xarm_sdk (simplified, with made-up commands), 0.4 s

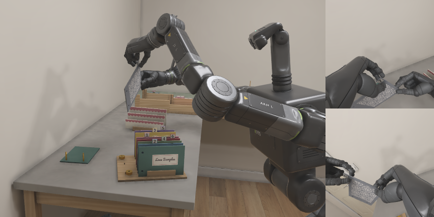R 542 -220 302, 46 86 -21, 89 -45 10, 0, tips 15 41 124, 24 52 126, 6 52 125, -10 42 56, -22 41 51. L 560 -166 381, 2 -55 -84, -91 34 -25, 11, tips 15 -33 124, 23 -60 126, 6 -59 125, -10 -42 59, -22 -41 53. Base. Camera 633 942 477, -15 -96 -23, -99 15 4
right.set_servo_cartesian([542.1, -219.9, 301.7, 153.5, -76.6, 89.1])
right.set_gripper_position(0)
right.move_thumb(15.2, 40.8, 123.8)
right.move_index(24.5, 52.0, 126.1)
right.move_middle(6.2, 52.1, 124.7)
right.move_ring(-10.0, 42.3, 56.0)
right.move_little(-21.7, 41.3, 51.1)
left.set_servo_cartesian([560.1, -166.4, 381.4, -163.5, -29.3, -118.8])
left.set_gripper_position(101)
left.move_thumb(14.9, -33.5, 124.1)
left.move_index(23.0, -60.5, 125.8)
left.move_middle(5.9, -59.5, 124.7)
left.move_ring(-9.8, -41.8, 59.1)
left.move_little(-22.0, -40.8, 53.3)
base.move(0.0, 0.0, 0.0)

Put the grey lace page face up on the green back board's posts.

right.set_servo_cartesian([541.4, -222.8, 296.8, 154.5, -76.7, 88.2])
right.move_thumb(22.4, 82.4, 97.0)
right.move_index(16.5, 26.5, 112.6)
right.move_middle(4.4, 32.6, 111.8)
right.move_ring(-10.0, 43.3, 55.5)
right.move_little(-21.3, 41.3, 51.0)
left.set_servo_cartesian([561.4, -162.2, 389.3, -163.5, -29.3, -118.8])
left.set_gripper_position(114)
left.move_thumb(14.7, -32.5, 124.1)
left.move_index(23.1, -60.4, 125.8)
left.move_middle(6.0, -60.0, 124.7)
left.move_ring(-9.8, -40.8, 64.6)
left.move_little(-21.5, -39.8, 57.9)
